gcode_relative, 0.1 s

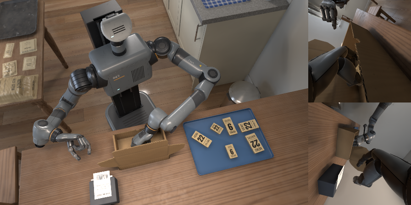R 378 -366 147, 94 3 -34, 2 99 15, 20, tips 17 22 124, 26 71 125, 6 44 75, -13 40 67. L 455 -113 25, 44 -15 -88, 18 98 -7, 33, tips 16 -13 123, 26 -79 125, 6 -45 64, -13 -42 57. Base. Camera 786 -188 1147, -43 21 -88, 48 87 -3

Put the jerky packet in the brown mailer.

T1 G91 G1 X0.0 Y0.0 Z0.0 A0.0 B0.0 C0.0 S19.2
T2 G91 G1 X0.0 Y0.0 Z0.0 A0.0 B0.0 C0.0 S17.4
T2 M100 (thumb) 0.6 2.1 0.7
T2 M100 (index) 0.0 -2.8 0.2
T2 M100 (ring) -0.2 -1.8 -0.4
